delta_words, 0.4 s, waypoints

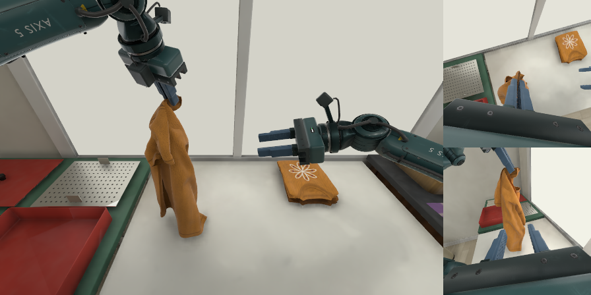R 100 259 382, -94 27 20, 18 -10 98, 45. L -115 162 426, 12 89 44, 88 11 -47, 4. Base. Head 0 35. Camera 1358, 0 57 82, 100 0 0

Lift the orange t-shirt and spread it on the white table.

R right 5 up 19 near 19 ccw 2 tipleft 5 L right 14 up 72 near 38 cw 7 tipleft 1 close 4 B500500500
